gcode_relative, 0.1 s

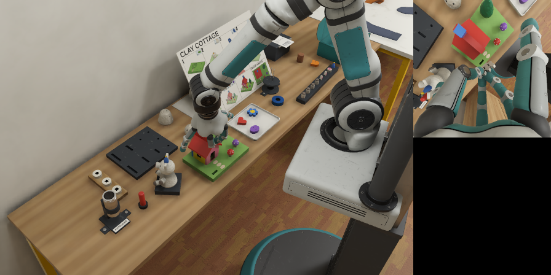R 429 93 166, 3 -26 -96, -89 44 -15, 4, tips 0 -9 146, 97 -32 142, 6 8 147, -6 9 147, -90 -29 145. Base. Camera 21 930 1083, 33 -64 -70, -89 -46 0

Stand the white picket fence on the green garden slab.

G91 G1 X-2.6 Y3.6 Z-20.2 A-0.4 B0.3 C2.9 S0.0
